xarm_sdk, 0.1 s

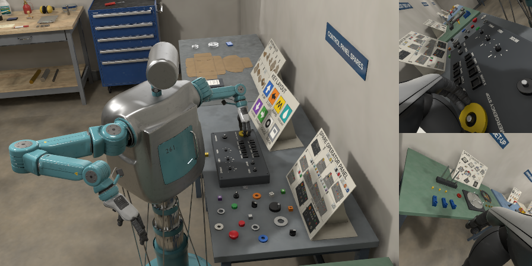R 308 -417 319, 0 0 -100, 100 0 0, 96, tips 15 -12 123, 21 106 124, 4 106 125. L 17 597 75, 0 0 -100, -87 50 0, 50, tips 14 -13 124, 24 -77 126, 7 -78 125. Base. Camera 1179 -1004 1304, -58 62 -53, 76 65 -6
right.set_servo_cartesian([308.1, -417.2, 319.3, -179.9, -0.1, 89.9])
right.set_gripper_position(850)
right.move_thumb(15.1, -12.0, 123.1)
right.move_index(21.2, 105.7, 124.2)
right.move_middle(4.1, 106.3, 125.3)
left.set_servo_cartesian([16.6, 596.9, 74.8, 180.0, -0.2, -120.1])
left.set_gripper_position(438)
left.move_thumb(14.4, -12.9, 124.2)
left.move_index(24.0, -77.0, 125.5)
left.move_middle(6.5, -77.8, 125.2)
base.move(0.0, 0.0, 0.0)

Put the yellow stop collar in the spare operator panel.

right.move_thumb(15.0, -11.9, 123.1)
right.move_index(21.2, 105.6, 124.3)
right.move_middle(4.0, 106.1, 125.3)
left.set_servo_cartesian([16.6, 596.9, 69.7, 179.9, -0.1, -120.1])
left.set_gripper_position(309)
left.move_thumb(14.9, -18.8, 123.7)
left.move_index(23.7, -74.3, 125.3)
left.move_middle(6.5, -75.4, 124.9)
base.move(0.0, -0.2, 0.0)
